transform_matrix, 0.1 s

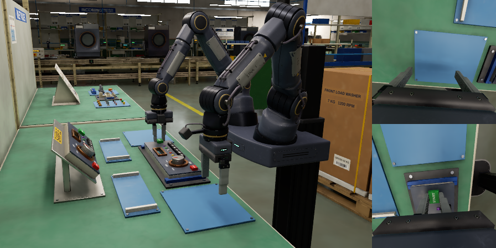R 442 -148 874, -1 0 -100, -100 0 1, 25. L 439 435 920, 0 0 -100, 1 -100 0, 110. Base. Camera 795 1245 1302, -31 -92 -24, -95 32 1
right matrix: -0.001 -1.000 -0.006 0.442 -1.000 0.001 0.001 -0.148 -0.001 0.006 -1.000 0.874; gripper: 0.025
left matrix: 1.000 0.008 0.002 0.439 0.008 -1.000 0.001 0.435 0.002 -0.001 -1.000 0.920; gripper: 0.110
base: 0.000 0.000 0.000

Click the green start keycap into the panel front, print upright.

right matrix: 0.000 -1.000 -0.005 0.442 -1.000 0.000 0.001 -0.148 -0.001 0.005 -1.000 0.865; gripper: 0.015
left matrix: 1.000 0.009 0.003 0.439 0.009 -1.000 0.002 0.435 0.003 -0.002 -1.000 0.920
